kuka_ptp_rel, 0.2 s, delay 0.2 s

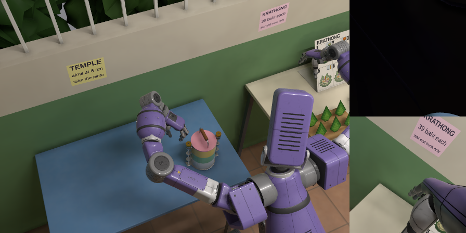R joints 14 114 33 80 109 -67 4, 544 -466 294, 0 0 -100, 100 0 0, 96, tips 15 -12 123, 21 106 124, 4 106 125, -13 107 122. L joints 150 51 -106 73 141 -107 -98, 487 266 230, 0 0 -100, 61 79 0, 32, tips 15 -23 124, 24 -70 125, 6 -70 125, -10 -40 66. Torso joints 302. Base. Camera -338 601 1502, 57 -23 -79, -40 -92 -2

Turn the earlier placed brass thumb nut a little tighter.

L: PTP_REL {A1 1.31, A2 3.31, A3 0.44, A4 0.01, A5 -1.93, A6 5.07, A7 9.54}
L: GRIP(32.6)
